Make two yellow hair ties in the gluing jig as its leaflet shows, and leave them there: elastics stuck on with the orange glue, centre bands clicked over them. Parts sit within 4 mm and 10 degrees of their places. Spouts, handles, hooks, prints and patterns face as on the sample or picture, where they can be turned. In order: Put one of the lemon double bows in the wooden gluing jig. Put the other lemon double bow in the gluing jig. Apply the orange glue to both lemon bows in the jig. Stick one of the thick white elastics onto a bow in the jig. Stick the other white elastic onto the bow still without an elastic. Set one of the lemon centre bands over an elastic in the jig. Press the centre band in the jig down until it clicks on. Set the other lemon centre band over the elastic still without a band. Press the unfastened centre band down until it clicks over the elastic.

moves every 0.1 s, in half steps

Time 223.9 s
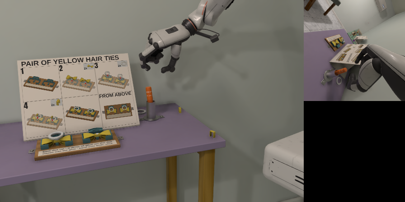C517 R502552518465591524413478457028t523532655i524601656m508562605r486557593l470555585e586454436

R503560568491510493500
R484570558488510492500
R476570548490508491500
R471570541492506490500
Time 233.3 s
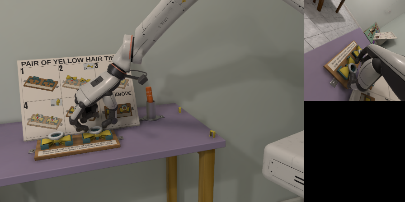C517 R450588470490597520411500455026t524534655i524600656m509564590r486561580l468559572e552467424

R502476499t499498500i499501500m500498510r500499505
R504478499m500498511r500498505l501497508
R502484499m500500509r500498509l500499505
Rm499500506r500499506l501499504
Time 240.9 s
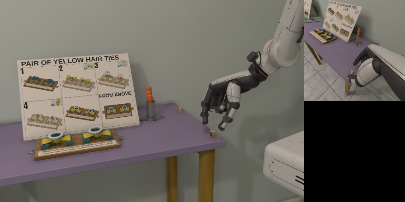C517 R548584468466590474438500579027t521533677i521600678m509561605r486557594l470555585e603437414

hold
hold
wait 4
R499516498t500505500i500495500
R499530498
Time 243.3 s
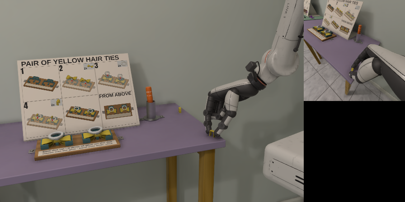C517 R547591468466590473438500579002t521548676i523581678m509561599r486557588l470557579e601441421

R495448498499498498500r500500496
R467442492493498494500i502484494m500500496r500501496l500501497
R435450487487498488500m500500496r500501496l500500497
R417462486483500485500m500500496r500501496l500501497
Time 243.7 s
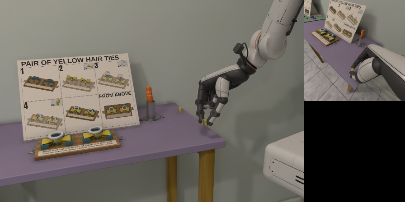C517 R538579466472590468438509578002t521548677i523581678m509561594r486557583l470557575e600436409

R414472484483500485500m500501496r500501497l500501497
R418478483484500487500
R419478485484500487500m500501497r499502498l500501498
R419480485482500488500m500502498l500501499
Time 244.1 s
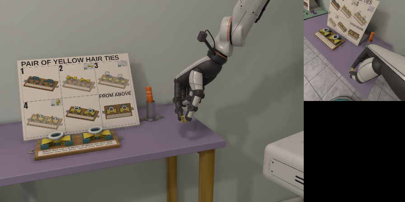C517 R523575462481589458439523576003t521548677i523581678m509563590r486559581l469559573e594436407

R411478481481502486500
R405478482483502485500r500502499
R398478482490504485500
R395482484493508483500
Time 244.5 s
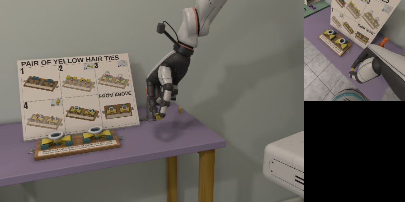C517 R502571458490585448444538573003t521548677i523581678m509564589r486561580l469559572e584439409

R393484484500510485500
R392488487507514486500
R392490489514516486500
R392494489519518488500
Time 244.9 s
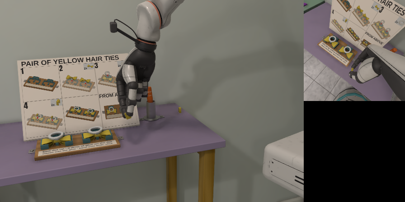C517 R475569456497589454458541581003t521548677i523581678m509564589r486561580l469559572e570445409

R393498491521518494500
R398500491520518503500
R399504495520516512500
R402506496521514520500
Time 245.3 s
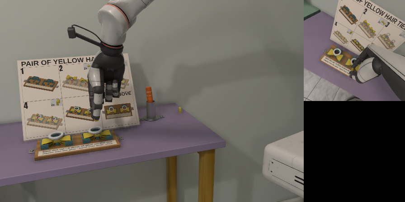C517 R451570455490594468468528591003t521548677i523581678m509564589r486561580l469559572e557452406

R409510497521512526500
R416512499521512531500
R426512499519510531500
R437512497515508528500
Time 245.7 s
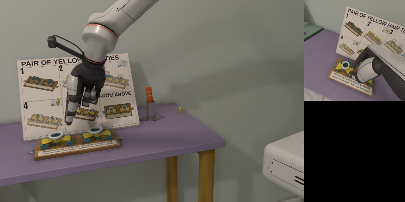C517 R432572455469593482471509595003t521548677i523581678m509564589r486561580l469559572e550457404

R441514498515508526500
R457528500510506520500
R478548500505504513500
R496542501502502506500
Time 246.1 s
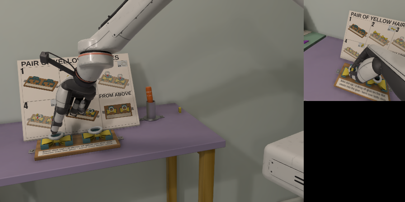C517 R422580455458590489473500596003t521548677i523581678m509564589r486561580l469559572e543464403

R505520502
R505500502
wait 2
R504498500
hold
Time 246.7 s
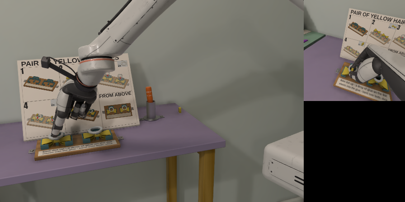C517 R423581455458590489474500596003t521548677i523581678m509564589r486561580l469559572e543465403

R507496502
hold
hold
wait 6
R501496497
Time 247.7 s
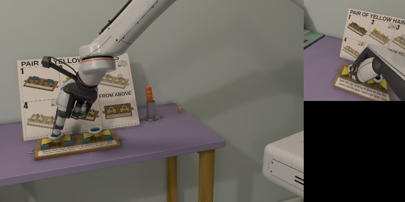C517 R423581455458590489474500596003t521548677i523581678m509564589r486561580l469559572e543465403

hold
hold
hold
R503498501
R501500502498500501500
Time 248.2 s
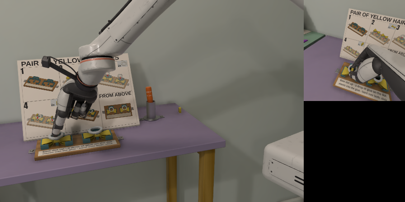C517 R423581455458590489474500596003t521548677i523581678m509564589r486561580l469559572e543465403

R500504500
R502508499498500501500t503517495i502485495
R504510499
R504508500
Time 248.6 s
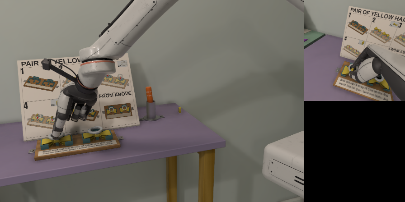C517 R423583455458590488474501596003t522548676i523581678m509564589r486561580l469559572e542466404

R503508501500500500500
R502508499
R502508499
R504508499
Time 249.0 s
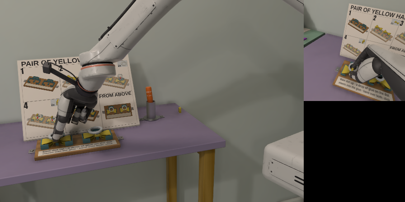C517 R423585455458590488473501596003t522548676i523581678m509564589r486561580l469559572e541467404

hold
hold
hold
Rt502511497i502490497
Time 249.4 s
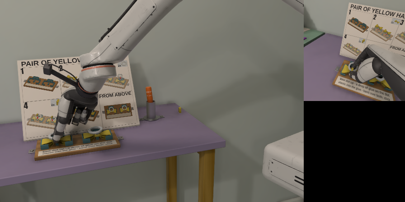C517 R423586455458590488473501596003t522548676i523581678m509564589r486561580l469559572e541467404

Rt500503499i500498499
Rt500499500i500501500
Rt500498500i500501500
Rt500498500i500502500
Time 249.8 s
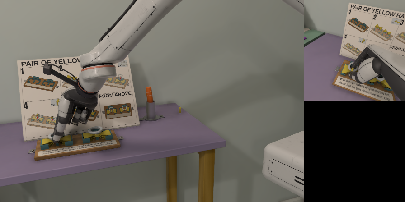C517 R423586455458590488473501596007t522546677i523583679m509564589r486561580l469559572e541467404

Rt500498500i499503500
Rt500495500i499508500m500500503r500499502l500499502
Rt500496500i499509500m500498509r500499505l501496504
Rt500499500i499509500m500499506r500498505l500499506
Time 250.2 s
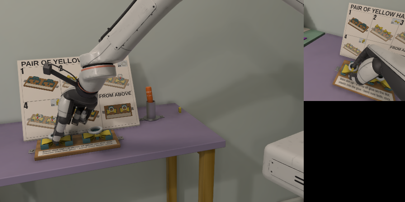C517 R423586455458590488473501596012t521541677i523586677m510563595r486560583l469557575e541467404

Rt500502500i498509501m499498509r500498509l501499504
Ri498508501m499499507l500501505
Ri498508502m499499507r500499507l501498506
R503500501i498509502r500500503
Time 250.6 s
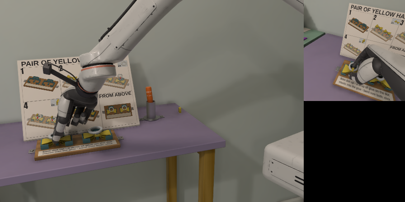C517 R423586455458590488473501596010t522543677i522587677m509561603r486558592l469556582e541467404

Rm500501503r500499502l501499503
Ri499509502r500500501
Ri499509502m499500501
R503496501i499510502
R503490501m499500500
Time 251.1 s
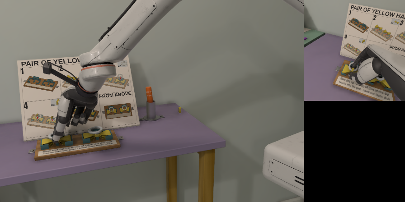C517 R423585455458590488473501596011t522543677i522589678m508562605r486557593l470556584e541467404

R503478501
R501472504500500496500i499507502
R498476501505502485500i500500501m499500500
R495484498508502476500i502494499
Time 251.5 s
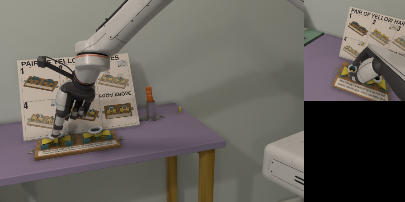C517 R423581456462592489474501597015t522544677i522597680m508562606r486557593l470556584e542466403

R493490494508502471500i502493498m499500500
R494490496508502471500i501495499m498500500
R494492496508500471500i501498500m499500500
R494492496508500471500i501499500
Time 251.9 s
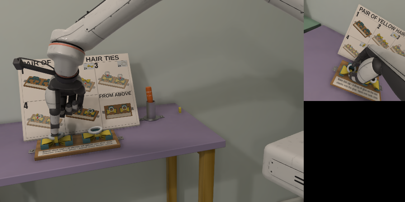C517 R422580455485599496476500597011t522543677i525590679m506562605r486557593l470556584e536472401

R494492496510502470500i502499500
R494492496509502475500m499500500
R499496496505500485500
hold
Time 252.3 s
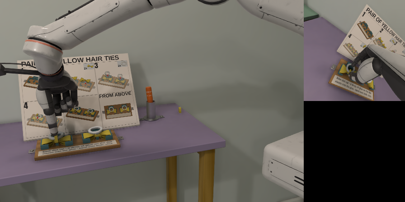C517 R422579455500600501477500597011t522544677i526589678m506562605r486557593l470556584e530483400

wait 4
Rm499500500
hold
Ri501500500
hold
Ri499500500m497497499
Ri497500500m498497499
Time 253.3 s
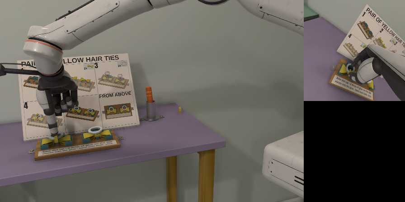C517 R422579455500600501477499597010t522544677i527589678m504561605r486557593l470556584e530483400

Rm499497499
Ri497501500m499497500
Ri497502500m500498501
Rm500498501
Rm500498501
Ri498502500m500498502
Rm501499502
Ri497502500m501499502
Rm501499502
